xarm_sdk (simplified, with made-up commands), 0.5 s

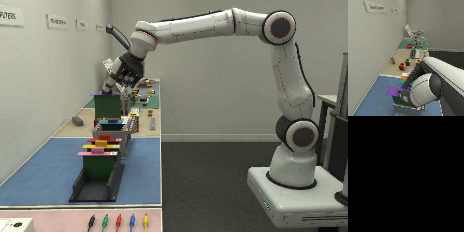R 722 -210 289, 58 -8 -81, -15 -99 0, 0, tips 21 54 176, 23 79 178, 9 64 90, -15 61 80, -32 60 72. Camera 566 961 492, -8 -96 -26, -100 8 2
arm.set_servo_cartesian([721.9, -209.8, 288.9, -179.7, -36.0, -8.5])
arm.set_gripper_position(0)
arm.move_thumb(21.3, 53.6, 176.3)
arm.move_index(22.8, 79.1, 178.3)
arm.move_middle(9.1, 64.0, 89.7)
arm.move_ring(-14.6, 60.8, 79.5)
arm.move_little(-31.5, 59.8, 72.3)

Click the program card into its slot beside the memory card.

arm.set_servo_cartesian([720.4, -296.0, 261.4, -180.2, -36.3, -8.6])
arm.move_thumb(22.4, 69.2, 170.9)
arm.move_index(25.0, 64.2, 172.8)
arm.move_middle(9.0, 63.4, 90.0)
arm.move_ring(-14.5, 60.7, 79.7)
arm.move_little(-30.9, 59.7, 72.1)
